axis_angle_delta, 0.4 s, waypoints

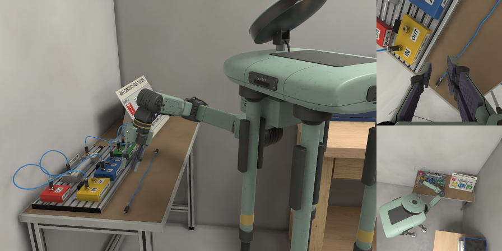R 382 461 927, 9 35 -93, -1 -94 -35, 28. Base. Camera -723 735 1462, 86 -40 -33, -43 -90 -2

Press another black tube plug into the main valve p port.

position: -5.9 2.6 -1.5; rotation: -0.30 0.72 -0.63 24.7
